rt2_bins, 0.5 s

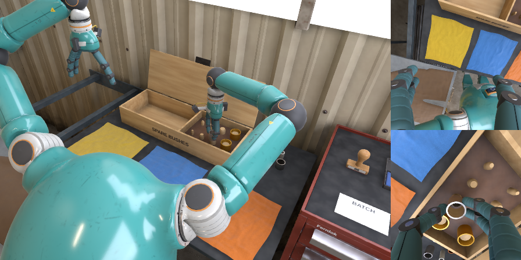R 541 -116 108, 0 0 -100, 85 52 0, 25, tips 0 -23 146, 12 19 146, -12 21 146. L 364 246 361, 0 0 -100, 0 -100 0, 126, tips 0 75 145, 12 -74 147, -12 -74 147. Base. Camera -280 -339 789, 74 27 -62, 36 -93 2

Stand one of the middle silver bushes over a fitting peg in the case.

0 129 127 123 128 128 128 235 128 128 128 128 128 128 128 128 128 128 128 128 128 128 128 0 128 128 128 128 128 128 128 128 128 128 128 128
